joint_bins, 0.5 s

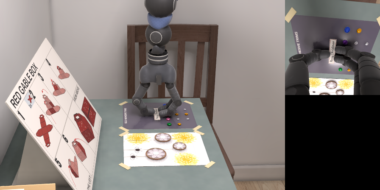R joints -19 111 -10 120 -54 3 -17, 487 -625 805, -1 0 -100, -77 64 1, 10, tips 0 -17 159, 15 15 160, -15 15 160. Torso joints 639. Base. Camera 1353 211 1426, -63 -66 -42, -73 69 1

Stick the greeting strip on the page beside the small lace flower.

135 131 125 131 126 132 130 0 128 128 128 128 127 128 128 128 128 128 128 128 128
